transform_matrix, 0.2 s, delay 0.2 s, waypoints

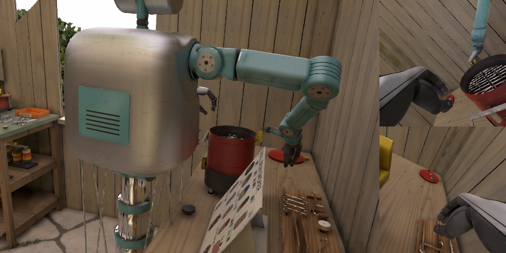R 376 -471 953, 9 12 -99, 93 -36 4, 13, tips 15 33 124, 21 60 125, 4 61 125. L 392 -114 1115, 25 -43 -87, -44 75 -50, 21, tips 15 -29 125, 21 -64 125, 4 -65 125. Base. Camera -825 -549 1401, 88 38 -27, 41 -91 6
right matrix: 0.352 0.932 0.088 0.376 0.926 -0.361 0.116 -0.471 0.139 0.040 -0.989 0.953; gripper: 0.013; thumb: 0.015 0.033 0.124; index: 0.021 0.060 0.125; middle: 0.004 0.061 0.125
left matrix: -0.863 -0.439 0.251 0.392 -0.506 0.746 -0.433 -0.114 0.003 -0.501 -0.865 1.115; gripper: 0.021; thumb: 0.015 -0.029 0.125; index: 0.021 -0.064 0.125; middle: 0.004 -0.065 0.125
base: 0.000 0.000 0.000

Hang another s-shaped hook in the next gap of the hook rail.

right matrix: 0.202 0.953 0.227 0.352 0.979 -0.203 -0.018 -0.506 0.029 0.226 -0.974 0.880; thumb: 0.015 0.032 0.124; middle: 0.004 0.061 0.126
left matrix: -0.860 -0.441 0.257 0.392 -0.511 0.746 -0.428 -0.115 -0.003 -0.499 -0.867 1.116; thumb: 0.015 -0.029 0.124
